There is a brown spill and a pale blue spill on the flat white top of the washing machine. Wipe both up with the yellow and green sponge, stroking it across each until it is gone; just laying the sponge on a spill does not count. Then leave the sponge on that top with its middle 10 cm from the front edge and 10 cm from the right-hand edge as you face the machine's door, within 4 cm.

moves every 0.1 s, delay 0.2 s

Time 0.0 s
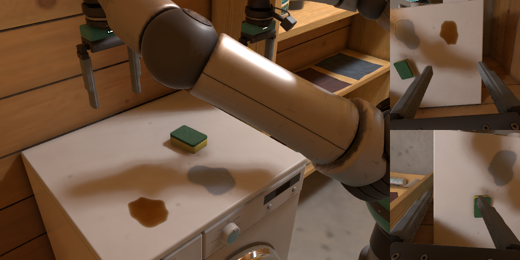C533 R533605469500600500422500437080e599557469 L456586410500600500422500437080e490540353

hold
R506499500 L503504505
R514498500 L506510512501499500500
R525497501 L512518521501498501500
R533497502 L516525529501498501500
R538496502 L519529535501498501500
R539495502 L520531537502497501500e502505522
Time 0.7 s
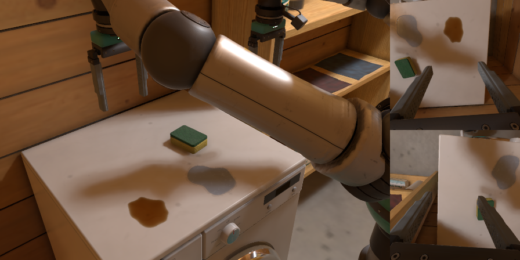C533 R540604469499600500422500437080e605557470 L460592416499600501424500435080e490541355

R539495501 L520532537502497502500
R539496501 L520532537502497502500
R539496502 L520532538502497501500
R538496502 L519531538502497501500
R532496501 L519531537502498502500
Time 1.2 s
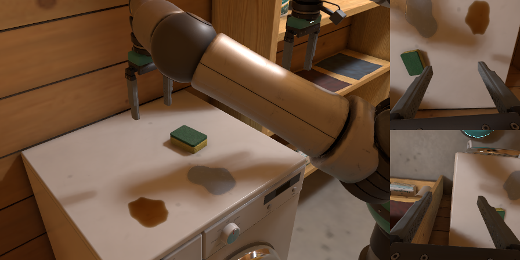C533 R562602470499600500422500438080e625557473 L471609436496600503427500432080e491545368

R525497500 L520532537502498502500e512514533
R516498500 L520532537502497501500e515515534
L519531537502497501500
L519530536502497502500
L518529535502498502500
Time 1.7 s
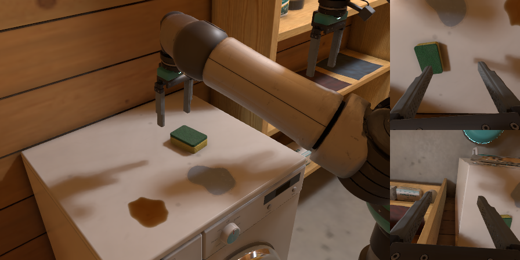C533 R575600470499600500422500438080e640559472 L482626457494600506431500428080e497554386

L516525530502498501500
L512519522501498501500
R500500500 L506511513
L502504505
hold
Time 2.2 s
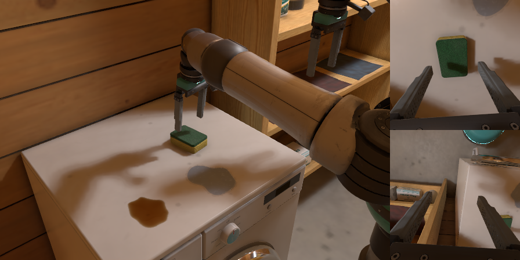C533 R575600470500600500422500437080e640559471 L490639472491599507434500425080e508567402

hold
hold
L500501500
L499508501
L498517501500501500500
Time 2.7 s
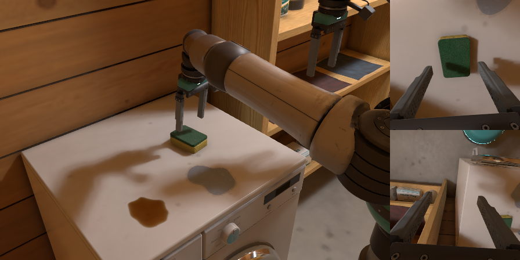C533 R575600470500600500422500437080e640559471 L490640473491599508434500425080e509568403

L497526502
L496529503500501500500
L498524502500501500500
L499517501
L499509501
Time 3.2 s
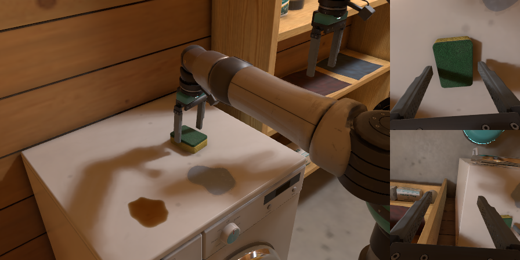C533 R575600470500600500422500438080e640559471 L489651473492599508433500426080e512576405

hold
hold
L500500500500500500462
hold
hold
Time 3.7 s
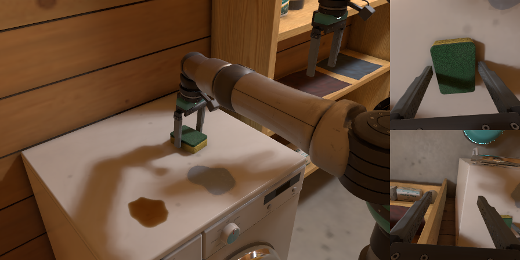C533 R575600470500600500422500437080e640559471 L489654474492599508432500426080e514580406

hold
hold
hold
L500501499500500500497
hold
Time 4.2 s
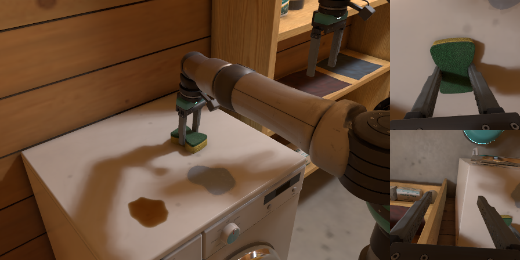C533 R575600470500600500422500438080e640559471 L489654474492599508433500426044e514580406

hold
hold
L502491498500501500500
Re499500500 L506482495e486476491
L514481489500502500500e480471484
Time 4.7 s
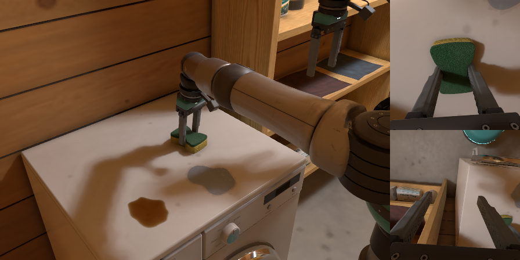C533 R575600470500600500422500437080e640559471 L489654474492599508432500426042e513580406

L523486482500503500500
L529490477500504500500
L535495470500504500500
L540500467500504499500
L541501467499504499500e493479485
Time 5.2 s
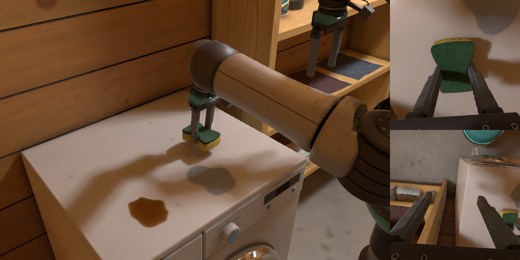C533 R575600470500600500422500437080e640559471 L499646465491599509429500430042e503566397

L540502467499504499500e498481491
L539505469499504499500
L532508473499504499500
L523509481e497504498
L514508489500501500500e495509498
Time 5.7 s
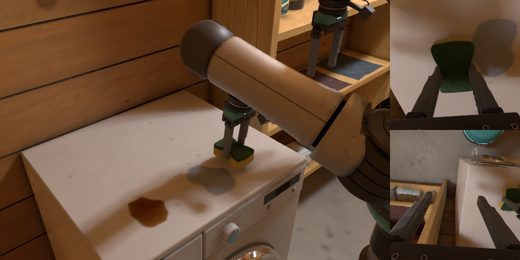C533 R575600470500600500422500437080e640559472 L520648447492599509424500435042e499555390

L506504496500501500500
L501501499
hold
hold
L498506499
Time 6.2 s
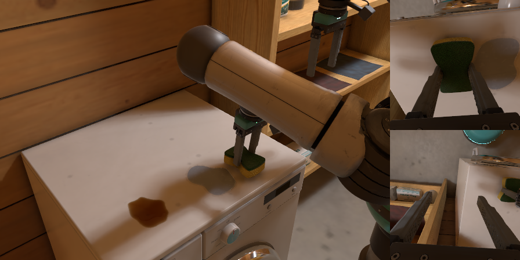C533 R575600470500600500422500437080e640559472 L525650443492599510423500437042e498557389

L497512498
L494514496
L491511493e492509492
L486506487e486510483
L480504482
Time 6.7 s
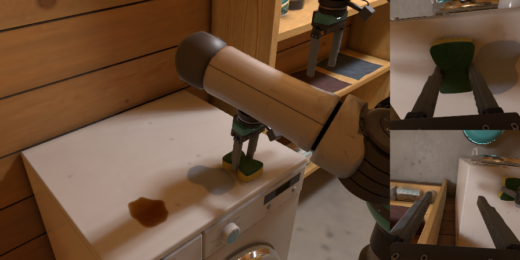C533 R575600470500600500422500438080e640559472 L523655442492599510422500437042e497559389

L478503481
L478502481e486506476
L478502481e485510473
L477503480
L477502480
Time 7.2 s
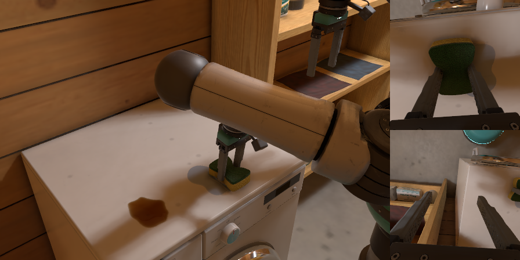C533 R575600470499600500422500437080e640559472 L513655434493599510422501437042e490562378

L478502480e491505475
L477502481e491509473
L477502481e493508475
L478502481
L478502480
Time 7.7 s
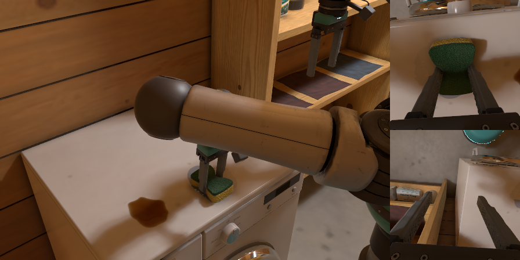C533 R575600470500600500422500437080e640559471 L501655424493599510423501437042e484566364

L478502480
L477502481e497509475
L477502481e498509476
L477502480e499506476
L477502480e500504477
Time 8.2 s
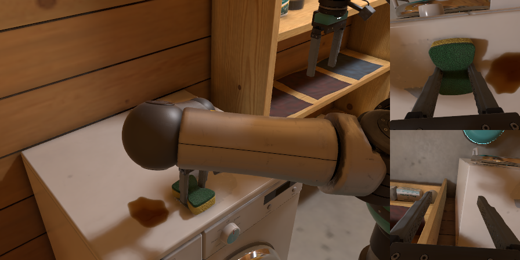C533 R575600470499600500422500437080e640559471 L490656415493599510422501437042e481568350

L478502481e501501481
L478502481e502501482
Re501497499 L477502481
L477502480
L478501481
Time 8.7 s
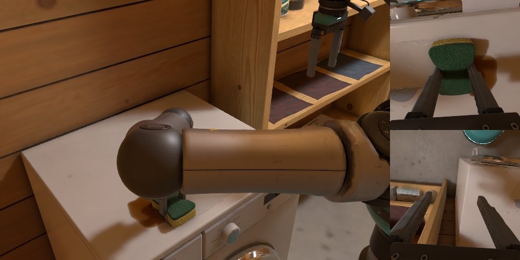C533 R575601470500600500422500438080e640560471 L479656406493599510422501437042e481570338

L482496485
L485489488
L485486489
L484488489
L484499489
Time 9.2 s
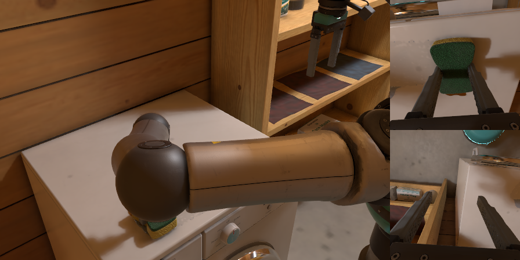C533 R575600470500600500422500437080e640559471 L469653397493599509422500437042e483570330

L485510492
L487515500
L487512509
L485507516
L484504520
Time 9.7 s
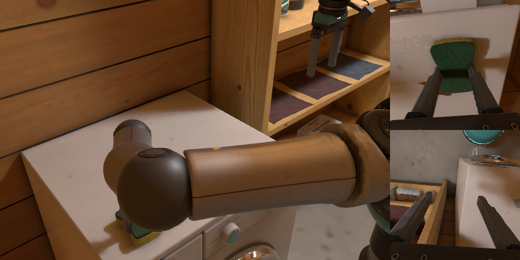C533 R575600470500600500422500438080e640559471 L461655395493599509422500437042e483571328

L488503524
L495502527
L510502527
L523502528
L530502527
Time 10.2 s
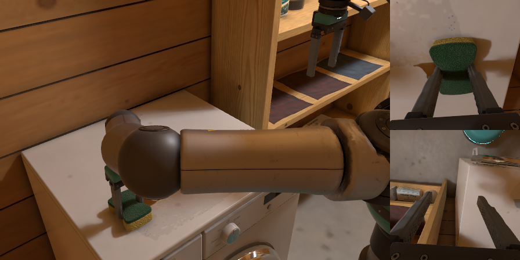C533 R575600470500600500422500437080e640559471 L456655406493599509423500437042e481571340

L533502526e501495520
L533502526
L532502526
L533502526
L533502525
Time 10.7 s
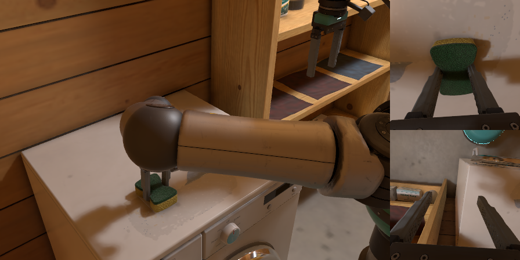C533 R575600470500600500422500438080e640559471 L471655420492599509423500437042e481570351

L531502524
L528502522e505498523
L526502520e506498524
L524502519
L523502518
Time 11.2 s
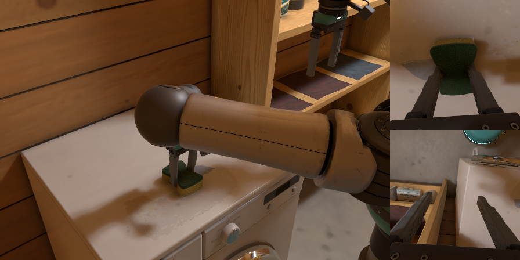C533 R575600470500600500422500437080e640559471 L486655432492599509423499437042e484569364

L523502518
L523502518
L523502518
L524502518
L524502518e511499521
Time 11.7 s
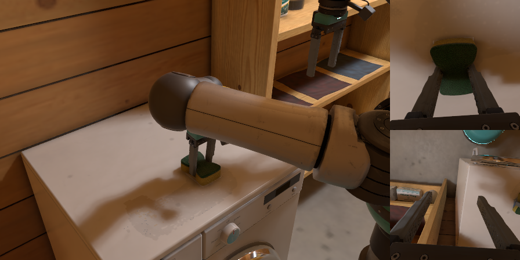C533 R575600470500600500422500438080e640559471 L498655442492599509423500437042e487569375

L523502518
L523502518
L523502518
L523502518
L524502518
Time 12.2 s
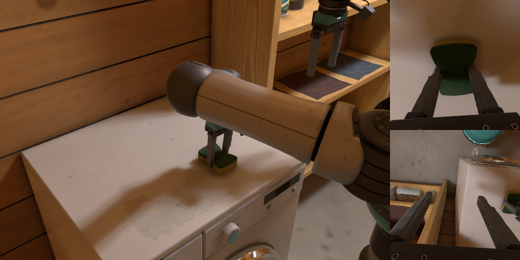C533 R575600470500600500422500437080e640558471 L509656451492599509423499437042e493570386

L523501517
L519494514
L516488512
L515486511e510492510
L517489511e511493510
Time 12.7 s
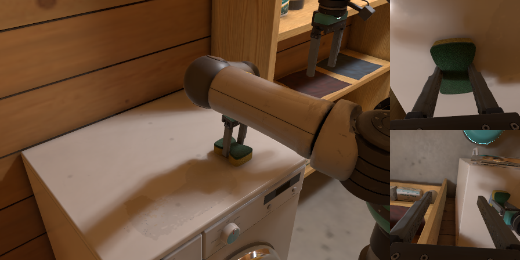C533 R575600470500600500422500437080e640558471 L520654459492599509423500437042e500571395

L516500510e512501512
L515511506e510507510
L515515498e506506506
L515512491
L515506486
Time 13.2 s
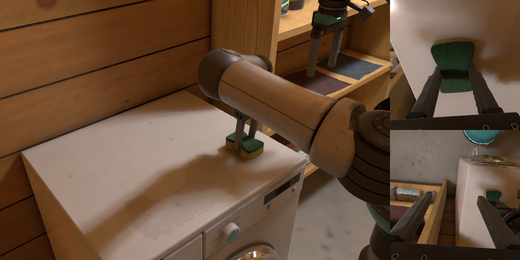C533 R575600470500600500422500438080e640559471 L529654464492599509423500437042e506571400

L516504485
L511503489
hold
hold
hold
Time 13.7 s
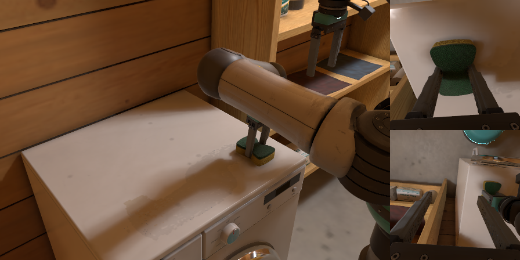C533 R575600470500600500422500437080e640558471 L535655459492599510423500437042e506570400

hold
hold
hold
hold
hold
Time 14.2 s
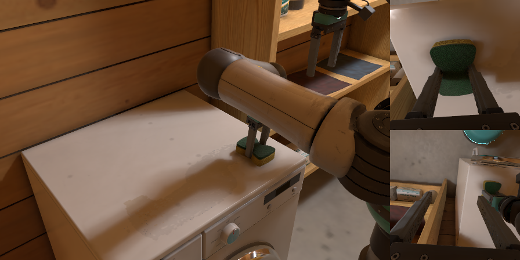C533 R575600470500600500422500437080e640558471 L535655459492599510423500437042e506570400

L501499499
L501497499499500500537
L500497499
hold
hold
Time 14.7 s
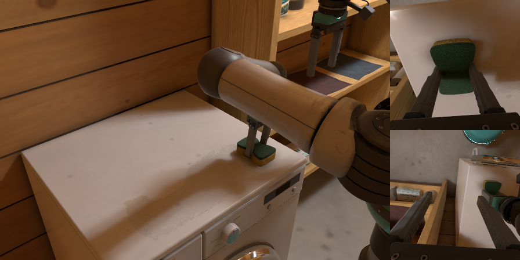C533 R575600470500600500422500437080e640559471 L535655458492599509423500437051e506570400

L500500500
hold
L500499500
L501493499
L501484498
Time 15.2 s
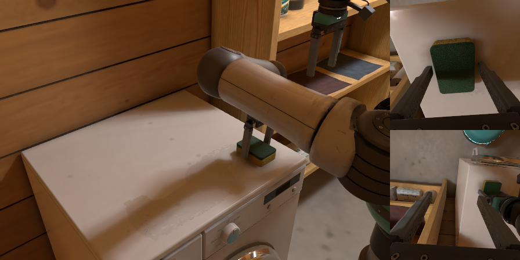C533 R575600470500600500422500437080e640558471 L535654458492599509423500437079e506570400

L502474497
L503468495
L503465491e496477491
L503467489e496477490
L503475491e497482491
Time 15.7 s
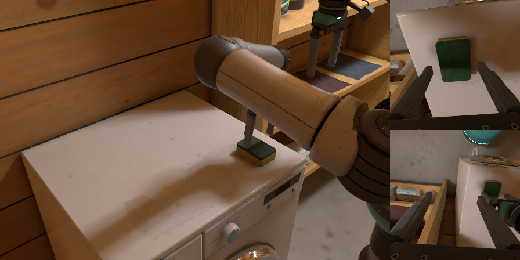C533 R575600470500600500422500437080e640558471 L536642456492599509423500437079e505564398

L503483493
L501491496
hold
hold
hold
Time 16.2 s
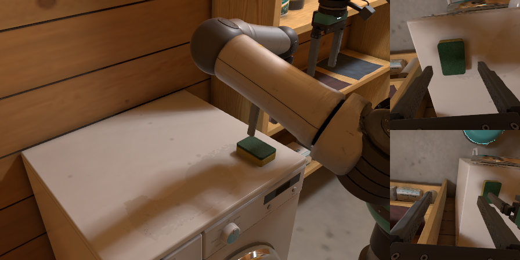C533 R575600470500600500422500438080e640559471 L537632452492599509423500437079e503555394

hold
hold
hold
hold
hold
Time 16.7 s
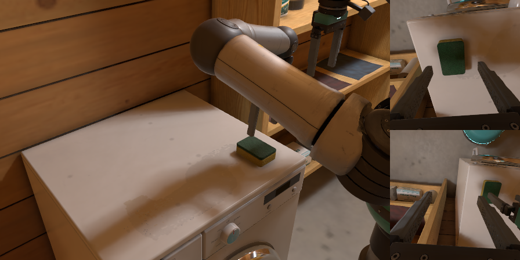C533 R575600470500600500422500437080e640559471 L537632452492599509423500437079e503555394

hold
hold
hold
hold
hold
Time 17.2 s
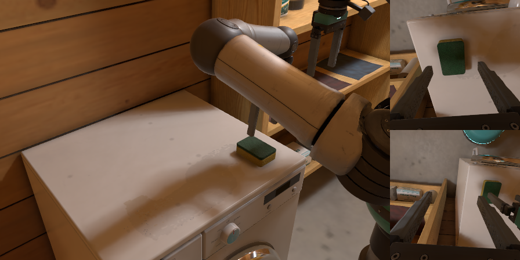C533 R575600470500600500422500437080e640559471 L537632452492599509423500437079e503556394

hold
hold
hold
hold
hold
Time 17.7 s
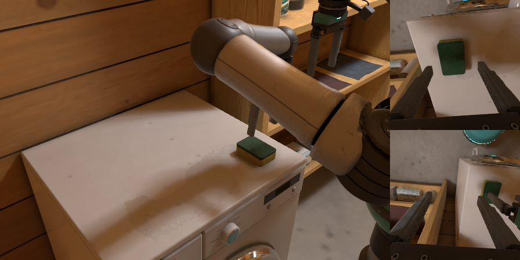C533 R575600470500600500422500437080e640559471 L537632452492599509423500437079e503556394

done
